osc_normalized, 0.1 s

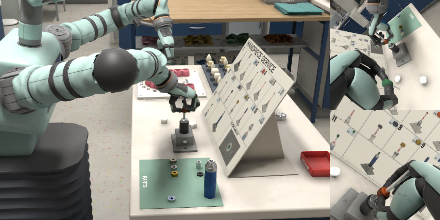R 498 -81 101, 2 21 -98, 100 0 2, 7, tips 14 24 90, 15 52 92, 6 37 56. L 455 128 185, 0 0 -100, -34 94 0, 4, tips 15 -27 90, 16 -48 92, 5 -38 54. Base. Camera 367 -1280 642, 6 91 -40, 100 -6 0

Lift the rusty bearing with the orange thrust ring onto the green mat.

[0.002, 0.002, 0.081, 0.000, 0.000, 0.000, 1.00, 0.000, 0.000, 0.000, 0.000, 0.000, 0.000, 0.000, 0.000, 0.000, 0.000, 0.000, 0.000, 0.000, 0.000, 0.000, 1.00, 0.000, 0.000, 0.000, 0.000, 0.000, 0.000, 0.000, 0.000, 0.000, 0.000, 0.000, 0.000]
